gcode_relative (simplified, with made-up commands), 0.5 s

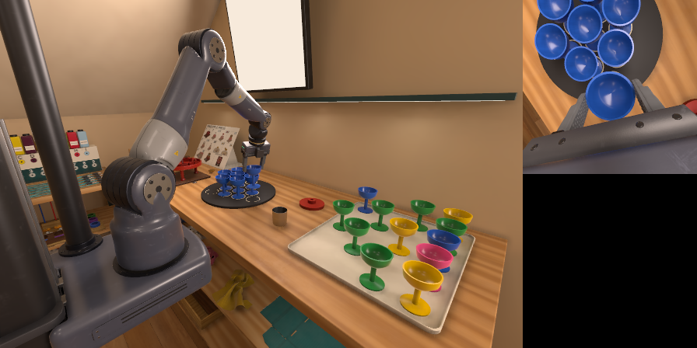R 566 223 164, 9 32 -94, 96 -27 0, 70. Base. Camera -67 -523 445, 64 70 -30, 73 -68 -2

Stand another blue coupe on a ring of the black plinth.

G91 G1 X-0.4 Y2.7 Z-35.8 A0.0 B0.0 C0.0 S64.5
